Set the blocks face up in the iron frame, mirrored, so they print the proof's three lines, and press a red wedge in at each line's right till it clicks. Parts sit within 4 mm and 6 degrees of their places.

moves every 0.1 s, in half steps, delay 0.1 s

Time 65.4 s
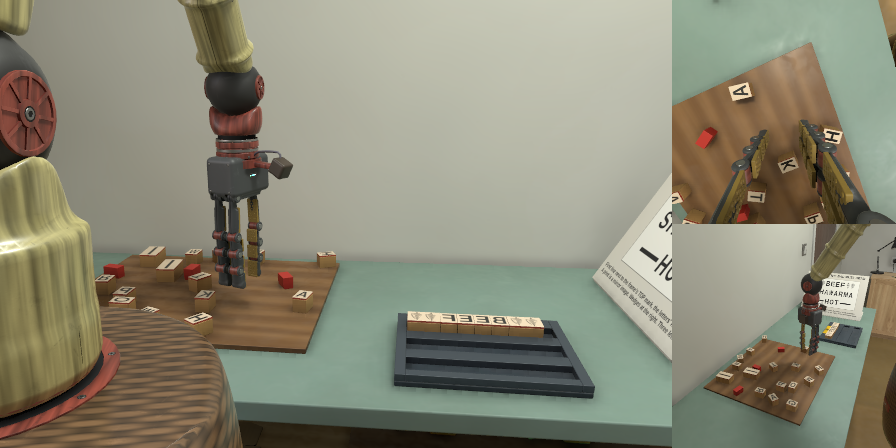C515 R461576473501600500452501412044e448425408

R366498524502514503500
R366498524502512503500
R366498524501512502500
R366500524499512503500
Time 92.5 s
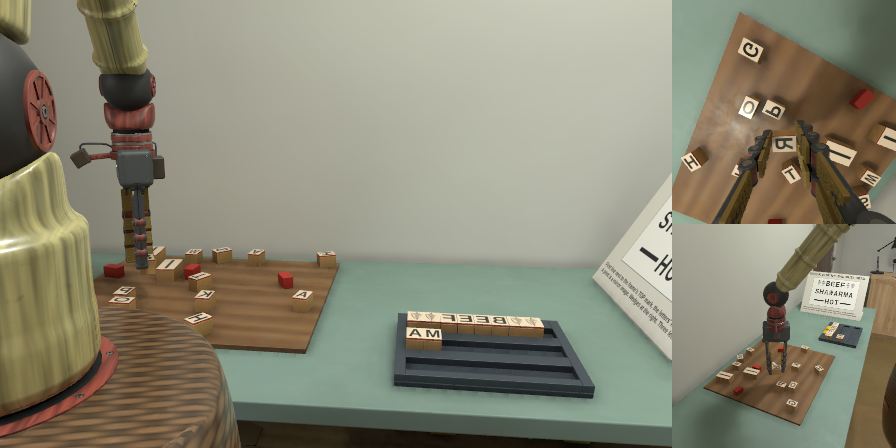C515 R421575491499600501455499590033e429430418

R628498446499424498500
R630498445499424498500
R631496447501424497500
R629496448501422497500
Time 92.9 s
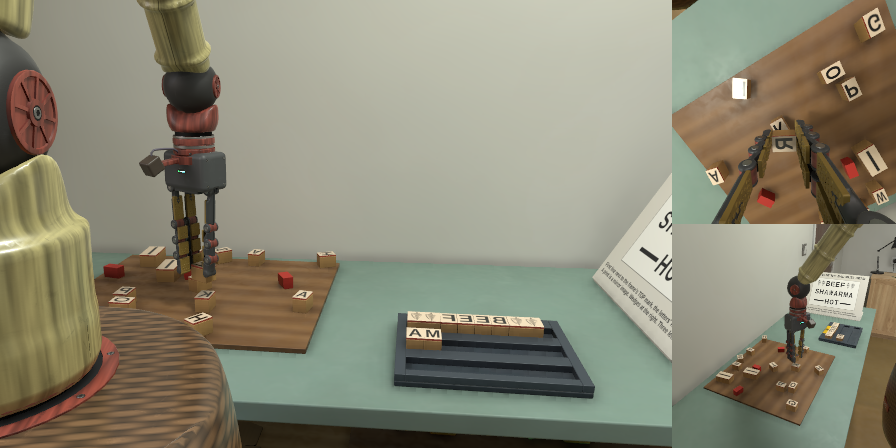C515 R449575479499600500414499551033e443426411

R628498446501422497500
R628498446499424498500
R629498448499424498500
R629498448501422497500
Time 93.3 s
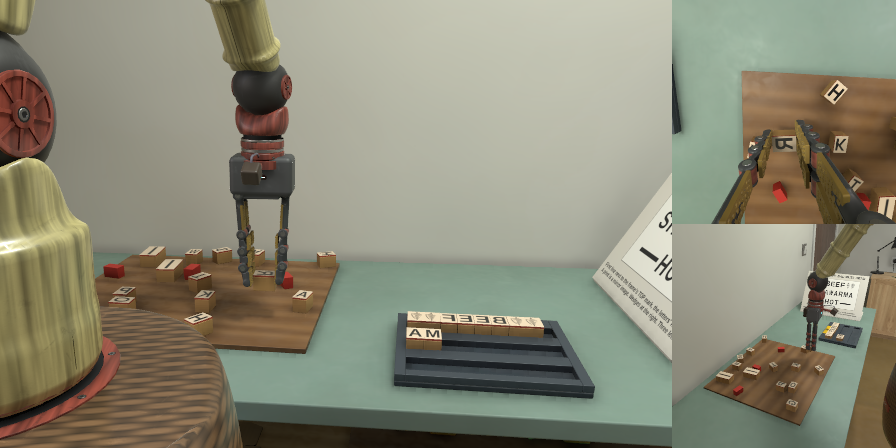C515 R476575468498600501400498496033e456424405

R629498448501422497500
R628496446500424496500
R628496449500424496500
R628500449501424497500
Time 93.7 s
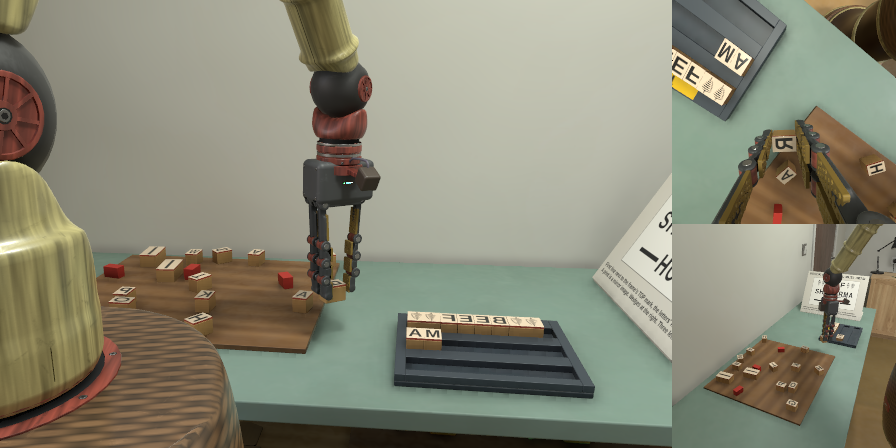C515 R501575458498600501414499449033e470425400

R625502448501424497500
R615506452499430498500
R603508459500438496500
R580510467500452496500
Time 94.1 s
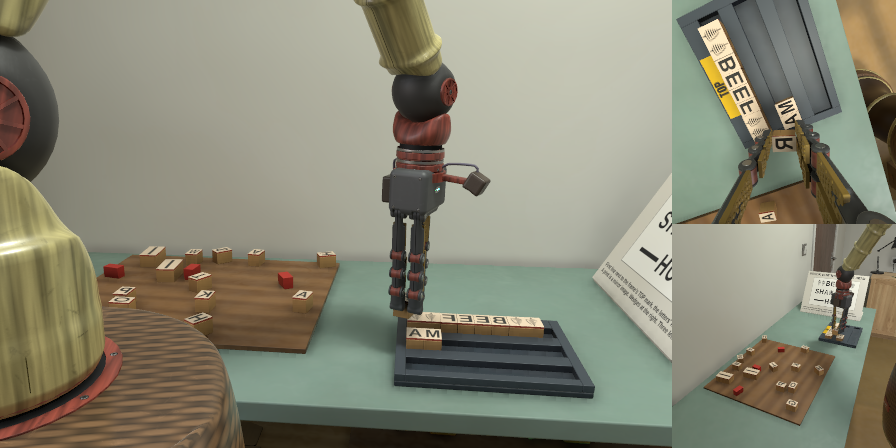C515 R528576447498600501455500411033e484428396

R556508477501466497500
R532502488499480498500
R513500495499490498500
R503498498
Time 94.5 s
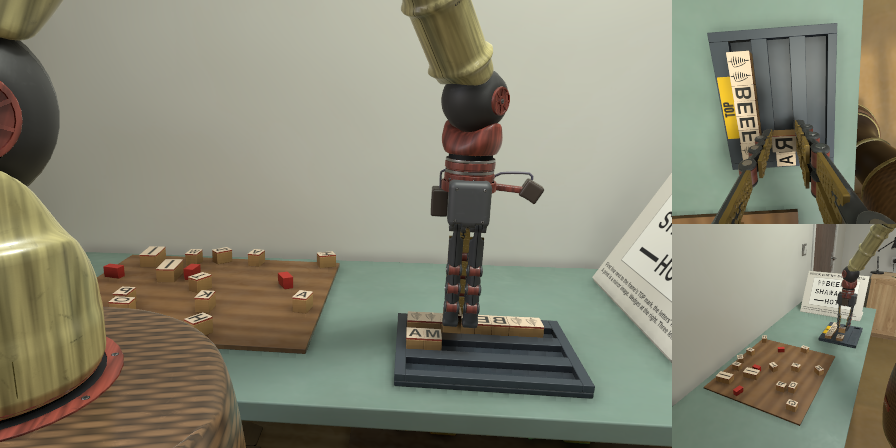C515 R543578440499600500485500401033e491432394

hold
hold
hold
hold
hold
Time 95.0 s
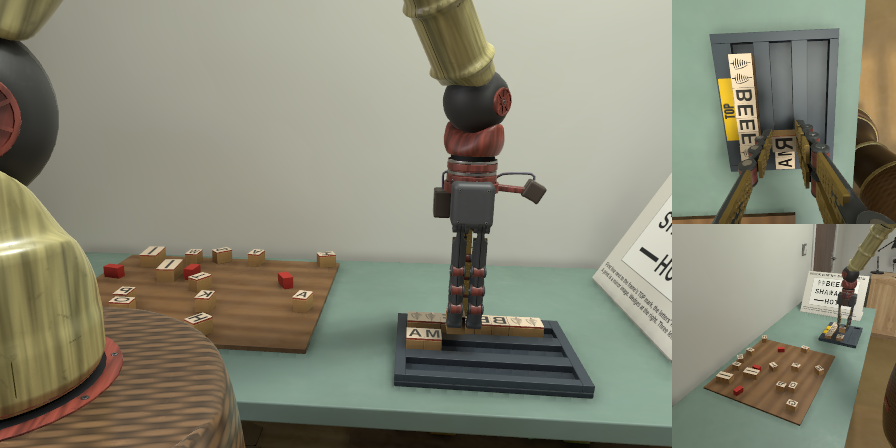C515 R545579440500600500487500401033e491432394

R496496498
R495496499
hold
hold
hold
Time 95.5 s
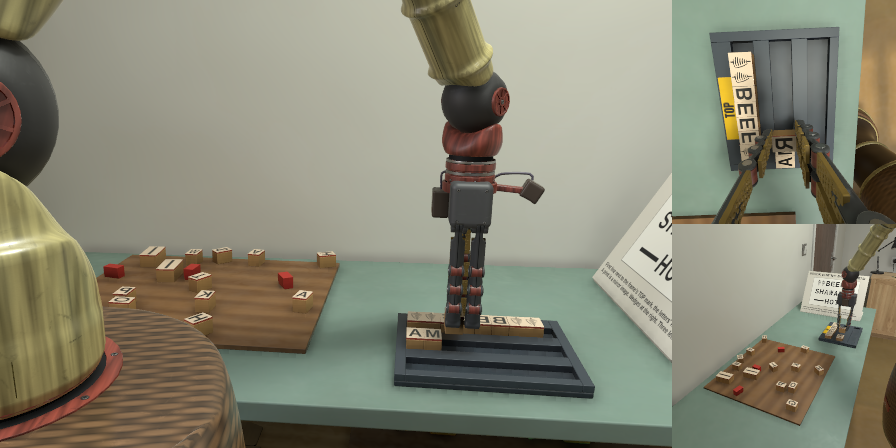C515 R544579440500600500487500401033e491432394

R498506497
R498516497500498500500
R498522497
R499522498
R496520498
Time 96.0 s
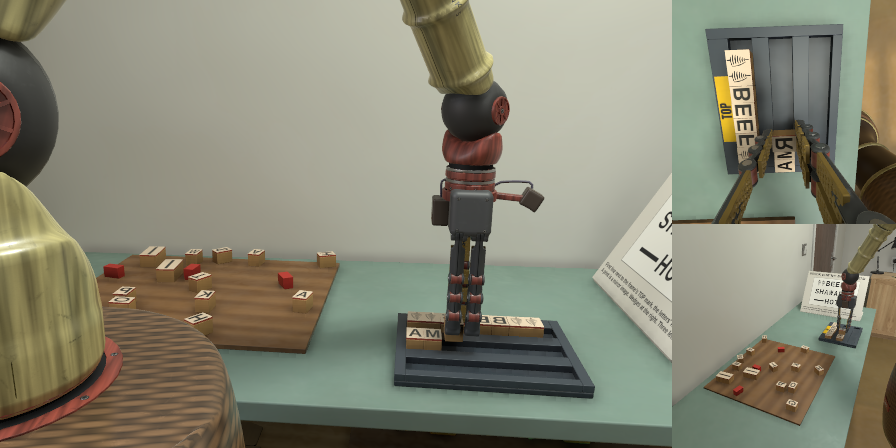C515 R544582440500600500488499401033e492434395

R496516498502500499500
R497510499
R496508498
hold
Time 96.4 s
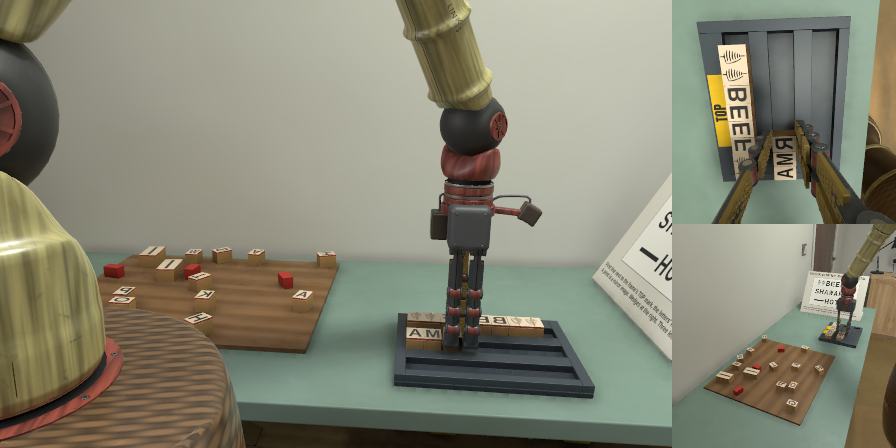C515 R544586440500600500488500401033e494436397

hold
hold
R499498498500500500511
Re507498508
hold
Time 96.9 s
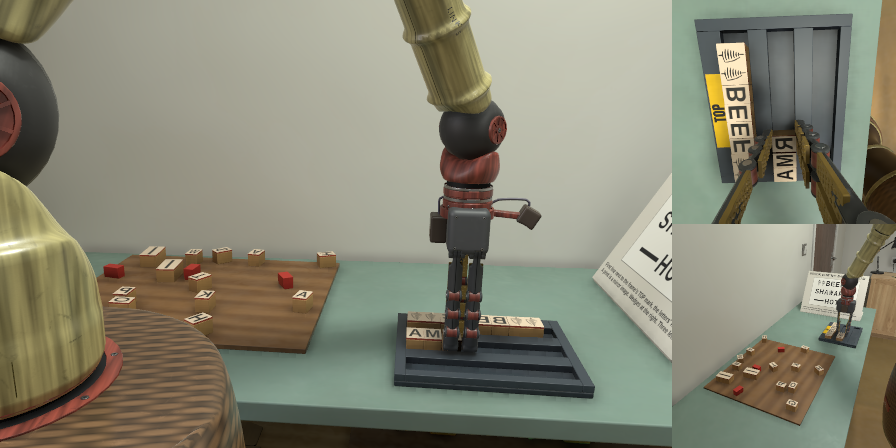C515 R544587440500600500488500401033e494437397

hold
hold
hold
hold
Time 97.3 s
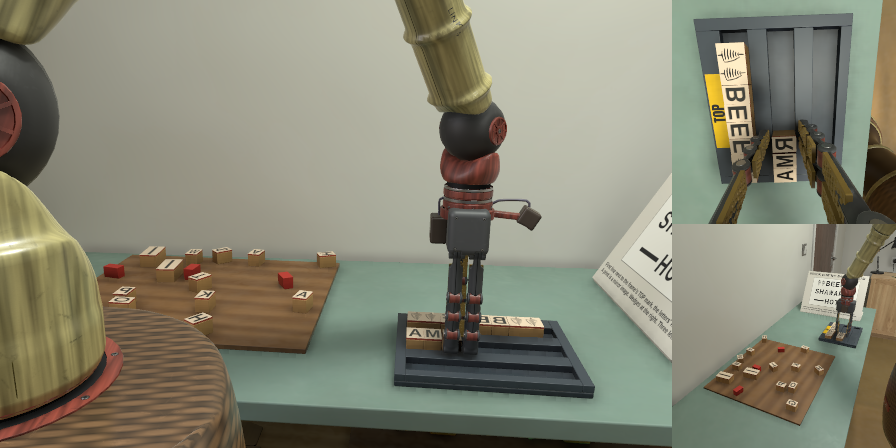C515 R544587440500600500488500401044e494436397

hold
R498490497
R498478497
R494462501
R488448507
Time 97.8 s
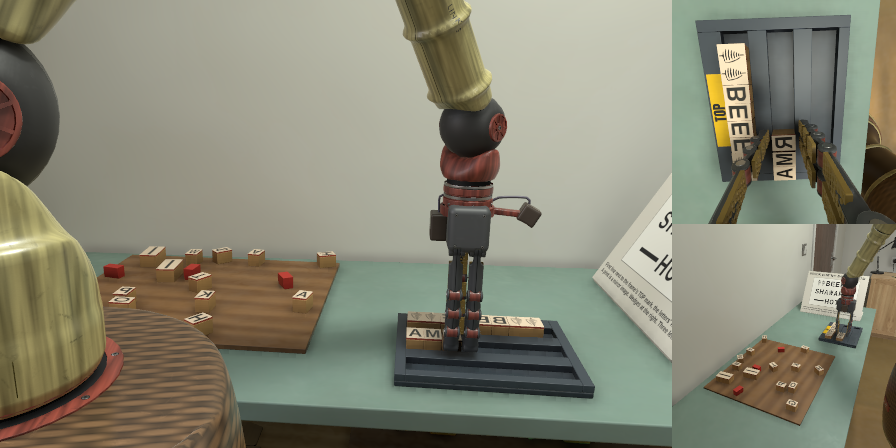C515 R544586440500600500488500401044e494435396

R468448521500502500500
R441460539500506500500
R420478553500508500500
R409490562500510500500
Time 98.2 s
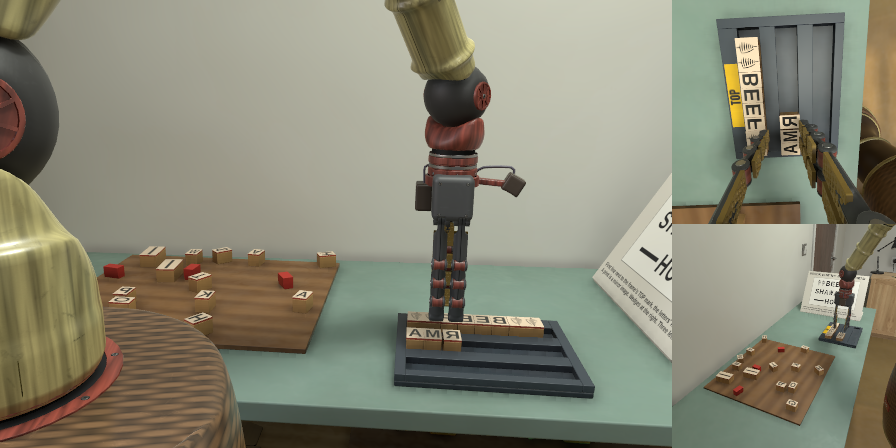C515 R539577444500600500487500401044e487429396

R404496565498510501500
R404496565501510502500
R404498565501510502500
R405500564501510502500
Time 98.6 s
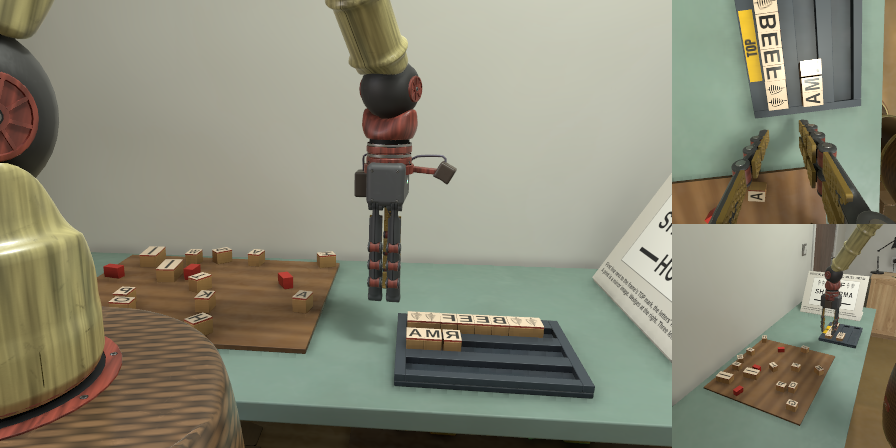C515 R517575460501600499479500402044e476428403

R409504562501508502500
R416508558501508502500
R430508547503506501500
R448508535503506501500
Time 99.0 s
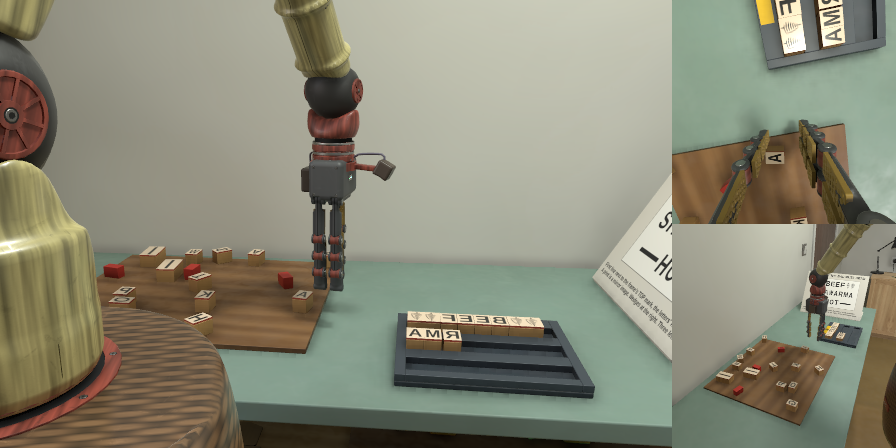C515 R500576472500600499473499404044e467430410

R466506522
R483502510
R493498504
hold
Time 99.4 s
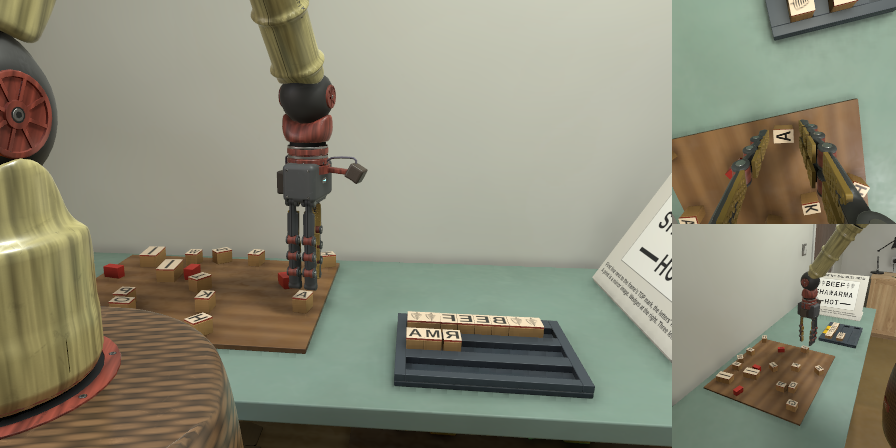C515 R490579479500600500470500405044e464431414

hold
hold
R498510497
R501524497
R501532497
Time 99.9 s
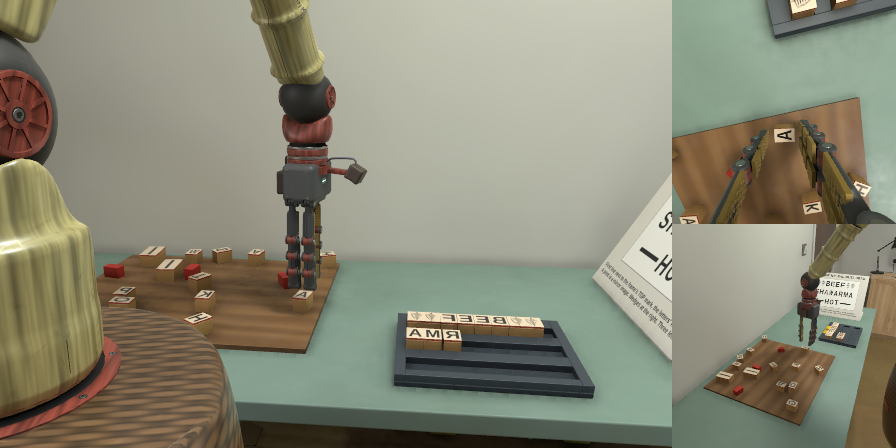C515 R490579479500600500470500405044e464432414

R499530498
R498520497
R498510497
hold
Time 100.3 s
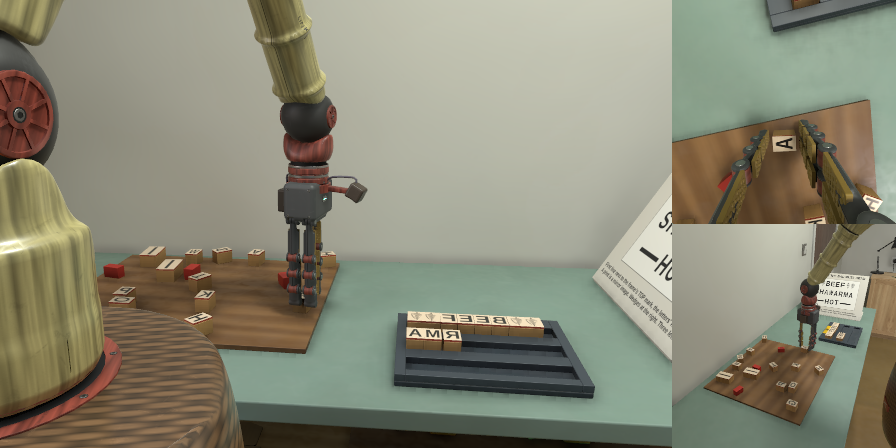C515 R490586479500600500470500405044e465436418

hold
R499496498500500500480
hold
hold
hold
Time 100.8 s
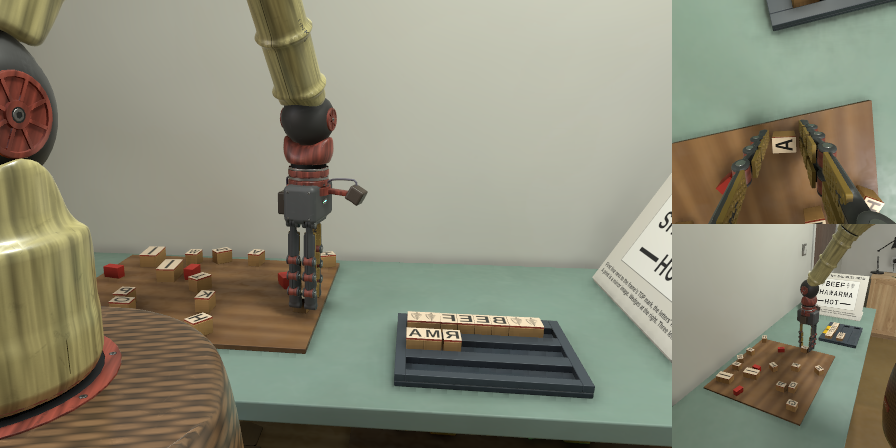C515 R490587479500600500470500405044e465436418

hold
hold
hold
hold
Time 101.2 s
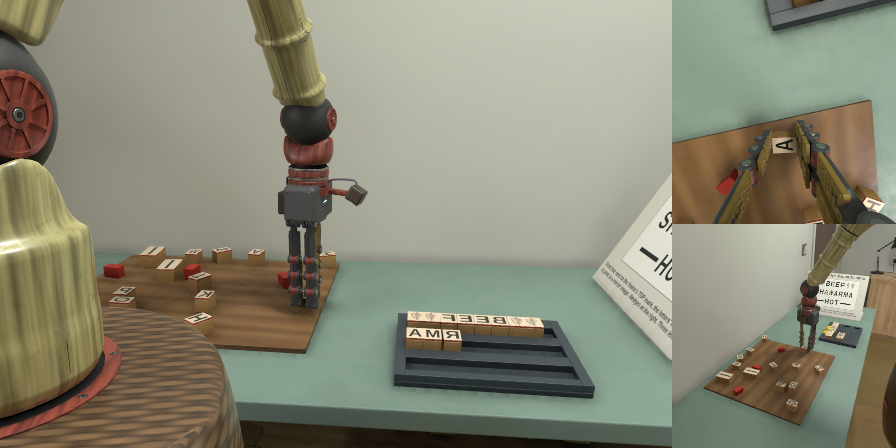C515 R490587479500600500470500405034e465436418

hold
hold
R499486498
R499472498
R499452498
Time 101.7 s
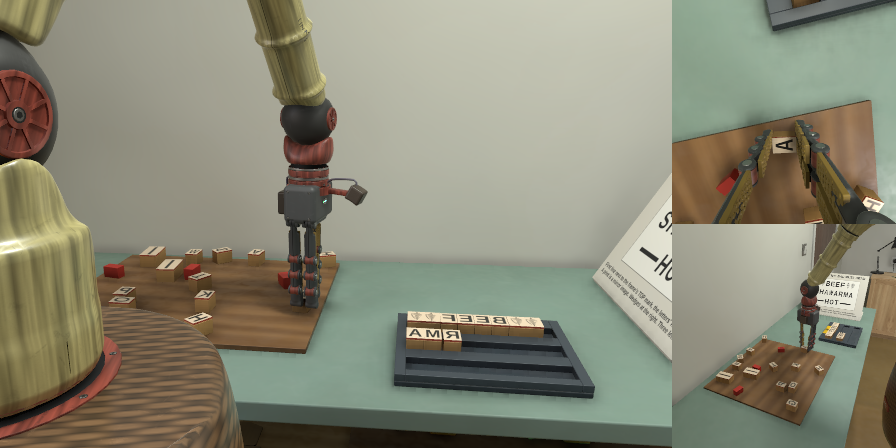C515 R490586479500600500470500405033e465436418

R503444494
R526450480500498500500
R552468463498496501500
R584484445500494500500
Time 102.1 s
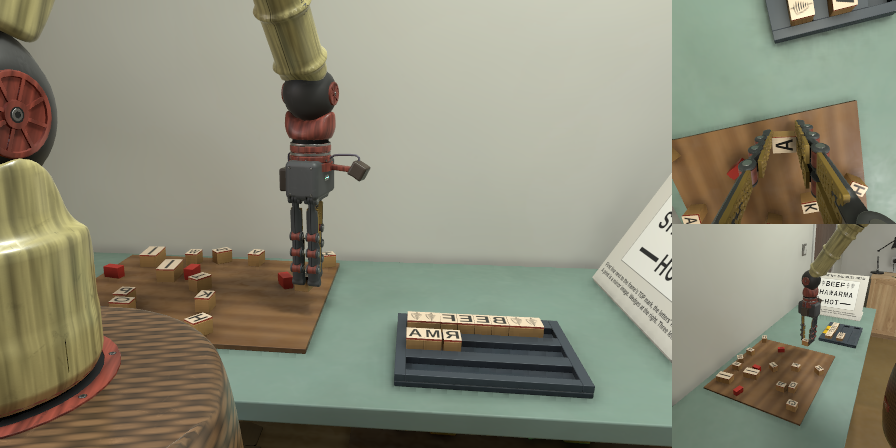C515 R492577478500600500470500404033e465430412

R605494430500492500500
R614496422500490500500
R616496421499490498500
R614498422499490498500
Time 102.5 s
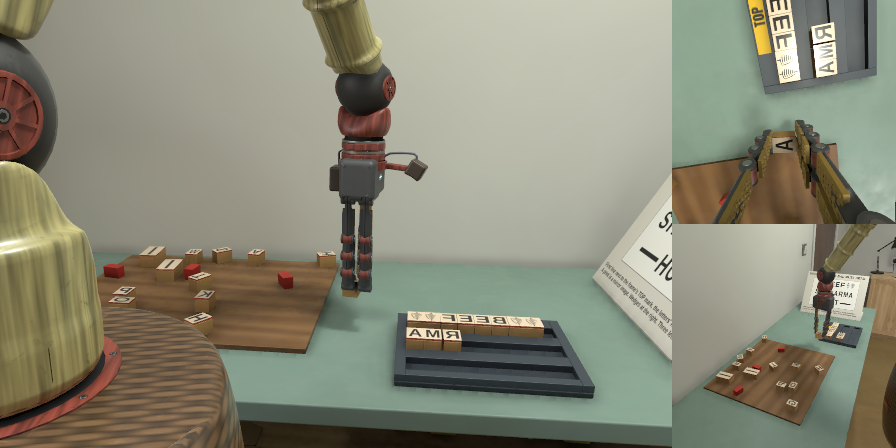C515 R510575466499600500475500403033e475429404

R613502423499490498500
R607506429499490498500
R595510436498492497500
R572510449500494496500
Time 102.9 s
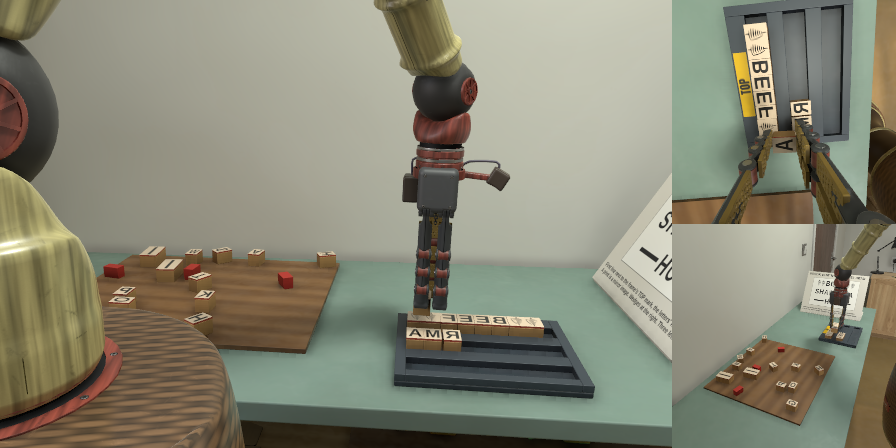C515 R538576448498600500483500401033e488431397

R549506465501494497500
R526504478
R513500490
R502498496499500498500
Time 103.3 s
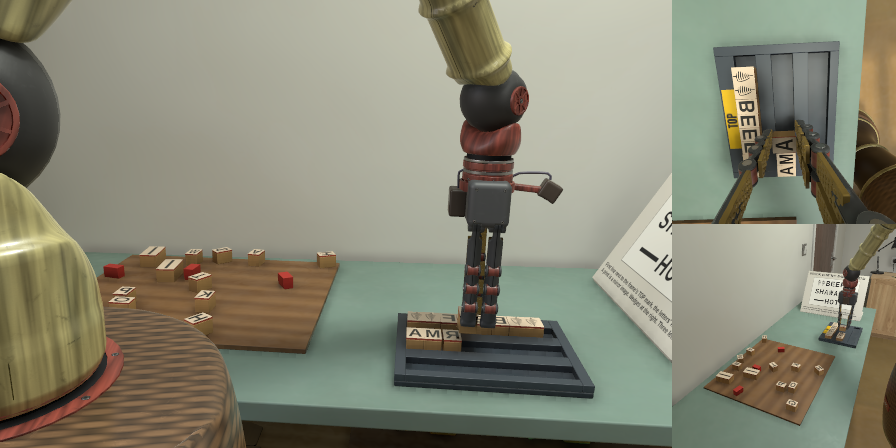C515 R550578440499600501487500401033e494433394

R499496498
hold
hold
R499508498
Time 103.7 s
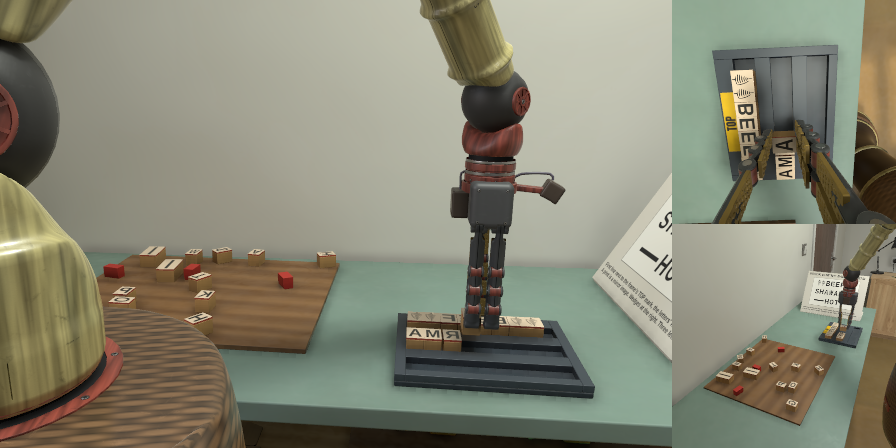C515 R550578439500600500487500401033e494433394

R499518498
R499524498500498500500
R499522498
R498518497
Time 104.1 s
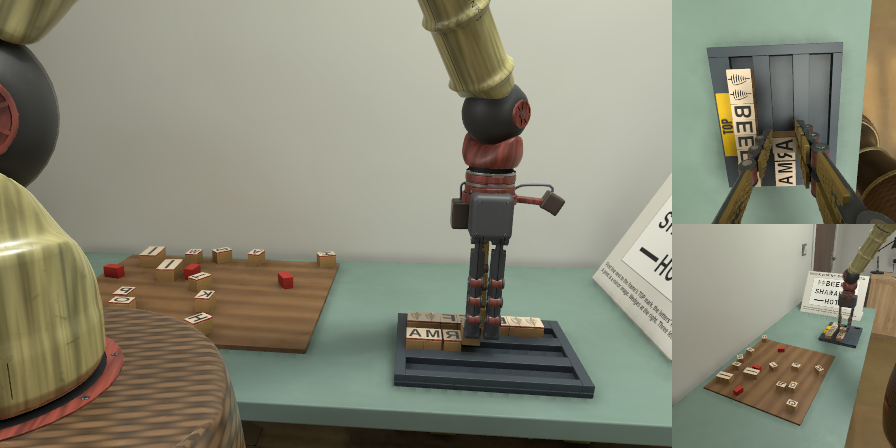C515 R550582439499600500488500401033e496436395

R498516497
R496512498
R496508498
hold
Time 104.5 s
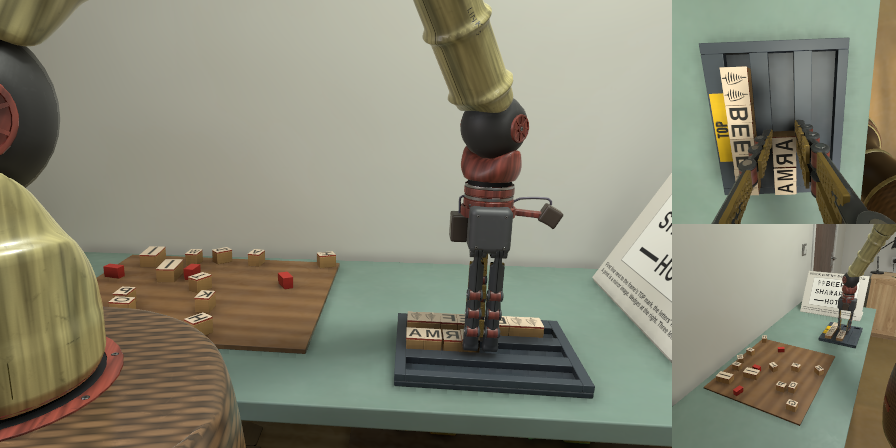C515 R550587439500600500488500401033e497438396

hold
R499498498500500500511
hold
hold
hold
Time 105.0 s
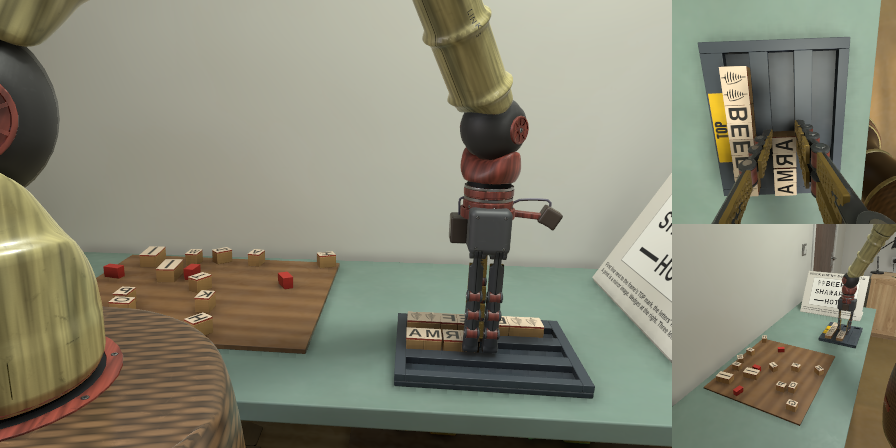C515 R550587439500600500488500401033e498438396

hold
hold
R496494498
R496484498
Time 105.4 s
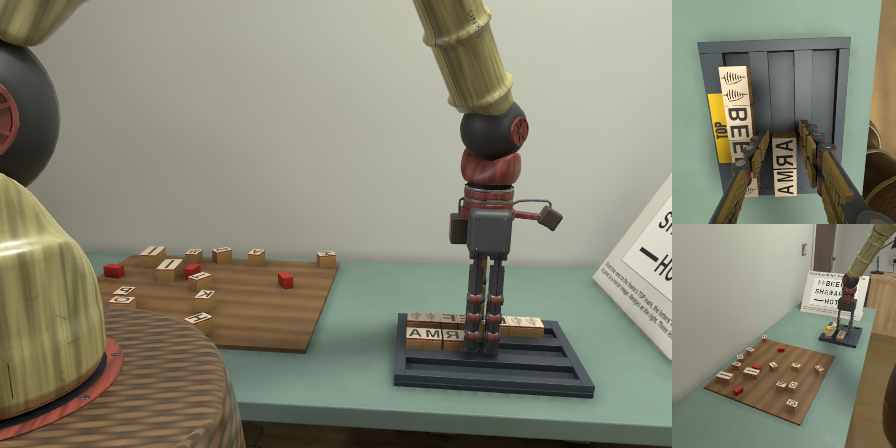C515 R550587439500600500488500401044e498438396

R497472499
R491454505
R477446516
R450450541
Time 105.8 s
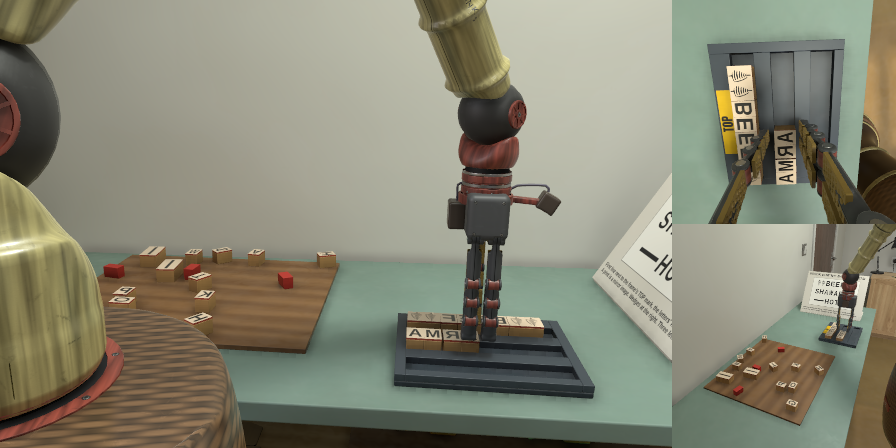C515 R549582440500600500488500401044e495435395

R422468564500502500500
R401484580
R392494586
R392496588
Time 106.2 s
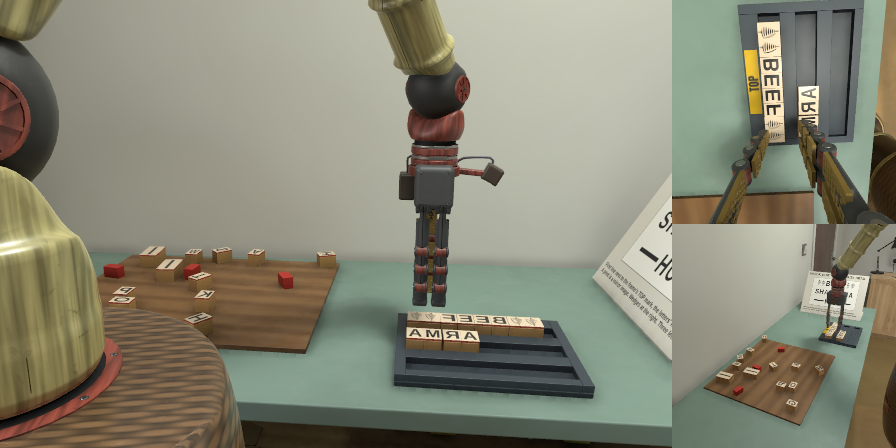C515 R532575455500600500487500401044e485431399

R392496588
R392496588
R390498589501502502500
R390498589
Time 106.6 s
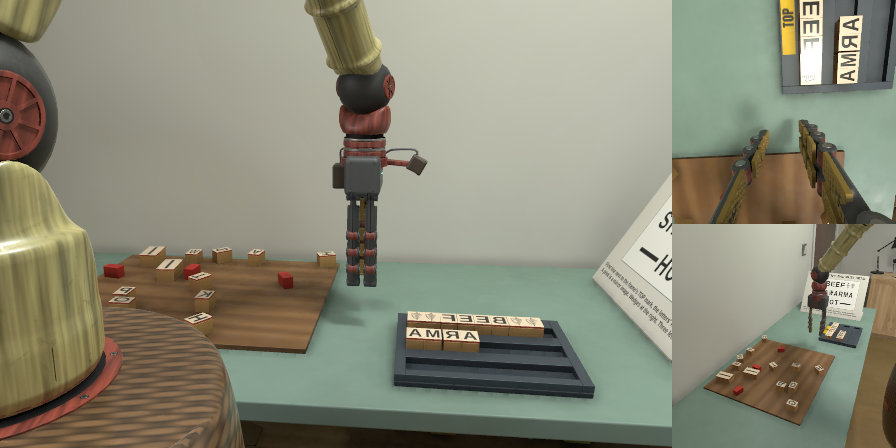C515 R509575475500600499487499401044e474431409

R390498589
R390498589
R390498589
R392498588
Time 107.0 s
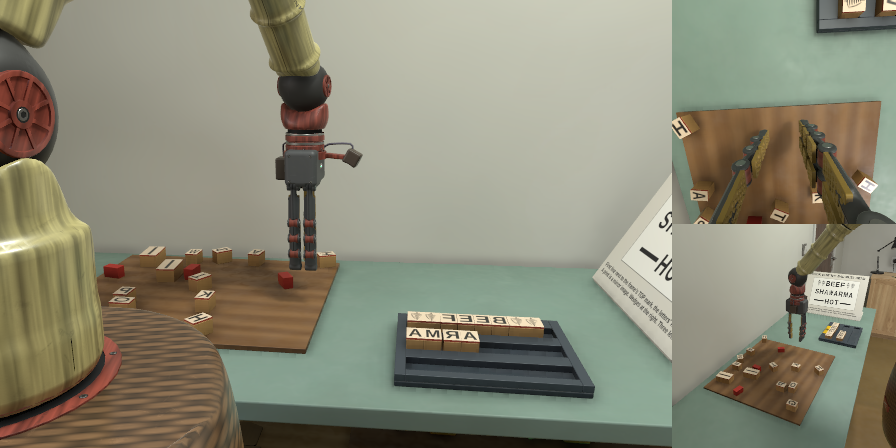C515 R485575494500600499486499401044e462435420

R393498590503502501500
R391498591
R390498589
R390500589
